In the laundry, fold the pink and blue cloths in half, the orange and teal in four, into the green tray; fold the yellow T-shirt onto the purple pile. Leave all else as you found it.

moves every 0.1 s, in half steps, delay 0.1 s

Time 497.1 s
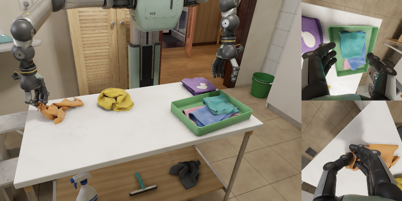C531 R380624450500600500528500596000t500496642i523503644m500512647r477504644e389528520 L588600484508598481539480410079t500549645i523452646m500452646r477452646e614501559

R506482499498500500500 L499496504496500503500
R510468497494500503500 L495496507495500505500t500498500i500502500m500502500r500502500
R514454496492500503500 L491494509493498505500t500496500m500503500
R518442495492500503500 L488492512489498508500t500499500i500502500m500501500r500502500
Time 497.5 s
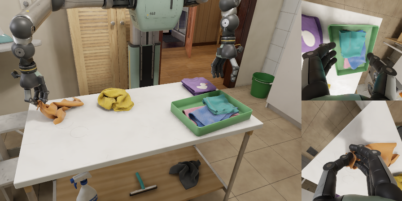C531 R381621449499600498528502596000t500496642i523503644m500512647r477504644e388527521 L587600484507598479539479411079t500549645i523453646m500452647r477453646e616501561

R523438493490500503500t500507497 L487492510487498510500m500501500
R525440492490500503500 L487494510489498510500t500497500i500503500m500502500r500503500
R527444490492500503500 L485494510489498510500t500501500i500502500m500501500r500502500
R529446490492500503500 L485494510489498510500t500497500i500503500m500504500r500503500
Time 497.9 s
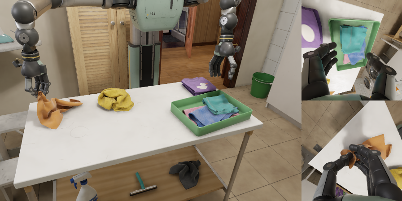C531 R385608447497600491527509596000t500496643i523503644m500512647r477503644e384526525 L584599486501596472542474413075t500547645i523455646m500454647r477455646e621502565

R531448489492500503500e504478499 L483494511490500512500m500502500
R531448489494500501500e508464497 L483494511490500514500t500499500m500501500
R535448489494500501500e511460492 L485494510492500513500
R539450488494502501500e513466490 L485496508494500515500t500496500i500503500m500503500r500503500
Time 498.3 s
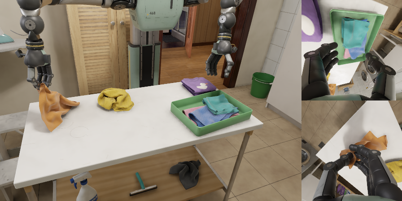C531 R392597444495599486527515595000t500496643i523503644m500513647r477504644e384521525 L580598487493593464545471416071t500545645i523457646m500457647r477457646e627504570

R542452486496500501500e518464485 L483494507492500515500t500499500i500502500m500501500r500502500
R545456487496500501500e520468483 L481496509492500515500t500496500i500504500m500504500r500504500
R549456487496500499500e520472483 L481496509492500515500t500497500i500502500m500502500r500502500
R551456489496500499500e520470485 L481494509492500515500t500499500m500501500
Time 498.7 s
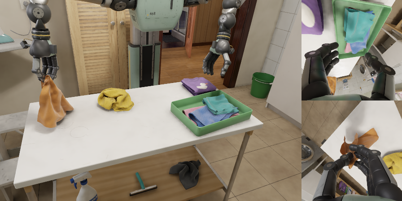C531 R401587441495598482527519594000t500496643i523503644m500513647r477504644e387514523 L576597489483590459549472417068t500544645i523459646m500458647r477459646e631507575

R553458490494500501500e522466485 L483494509492500515500t500497500i500502500m500503500r500502500
R553458490494500501500 L481498509494500515500t500496500m500502500
R553460492496498499500 L481498509494500515500t500499500i500501500m500501500
R552462495496498499500 L481498509492500513500t500497500i500503500m500504500r500503500
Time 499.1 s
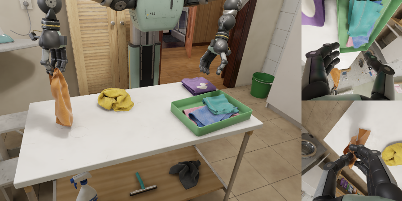C531 R412578437494597478527522593000t500496643i523503644m500513647r477504644e391508521 L571596490473585455552473419062t500541645i523461646m500461647r477461646e635511579

R552464498496500499500 L481498509492500513500t500497500i500502500m500502500r500502500
R553466502496500499500e523470489 L481496509492500515500t500493499i500504500m500504500r500503500
R553466504e525466490 L481498509494500515500t500498500i500502500m500502500
R553464504500500498500e531464487 L481500509496500515500t500497500m500502500
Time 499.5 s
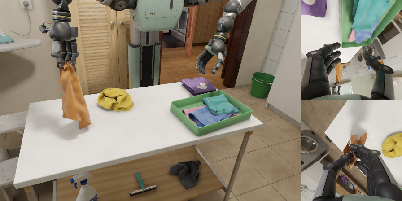C531 R423571436495597475527525593000t500496643i523503644m500513647r477504644e395503519 L566596491464579450555475420057t500537645i523464646m500463647r477464646e638515583

R553466506502500498500e534466485 L479502509496500513500t500494500i500504500m500504500r500504500
R555466506502500498500e534468485 L479500511494500513500t500499500i500502500m500503500r500502500
R558468508501500496500e534470485 L479498511494500515500t500497500i500502500r500502500
R558468510503500495500e536472487 L479500511496502515500t500501500i500501500
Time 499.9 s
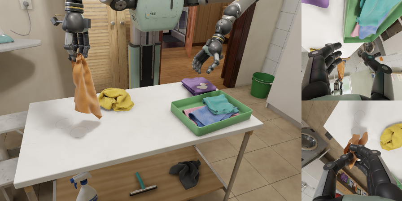C531 R435564437497597476527524593000t500496643i523503644m500513647r477504644e401496516 L561596492457573448557478421049t500533645i523467646m500467647r477467646e640519585

R558470512e536474487 L479500509496502513500m500501500
R558472512502500498500e536474487 L479500509496500513500t500500501i500501500m500502500r500501500
R558474512501498496500e536476487 L481500509496500513500t500497500
R560476511501498496500e537478489 L479500509496500513500t500494499i500503500m500503500r500503500
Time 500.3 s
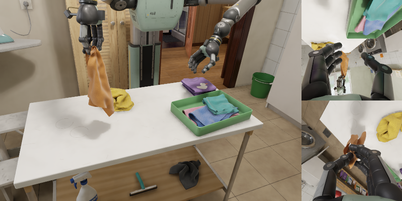C531 R448557438499597478528522593000t500496643i523503644m500513647r477504644e408490514 L557596494449567446559482422048t500534645i523467646m500468647r477467646e642523587

R559480514502500498500e539472492 L479498507494500515500t500499500i500502500m500501500r500502500
R557484516502500498500e540470494 L479500505494500515500t500497500i500502500m500502500
R557486518504500497500e537478493 L480500505496500513500t500501500m500501500r500501500
R555488520504500497500e535488489 L480500505498500512500i500501500r500501500
